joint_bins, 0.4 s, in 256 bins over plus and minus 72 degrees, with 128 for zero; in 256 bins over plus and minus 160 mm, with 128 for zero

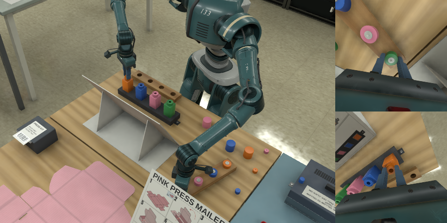R joints 88 33 -105 106 -95 75 74, 417 -105 969, -1 1 -100, 0 -100 -1, 21. L joints 70 63 -93 60 -87 68 -48, 474 530 890, -1 0 -100, 70 71 -1, 34. Torso joints 494. Base. Camera 934 1147 2050, -37 -61 -70, -88 48 4

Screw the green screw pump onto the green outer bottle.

128 128 128 128 128 128 128 1 128 128 128 128 128 128 128 0 128 128 128 128
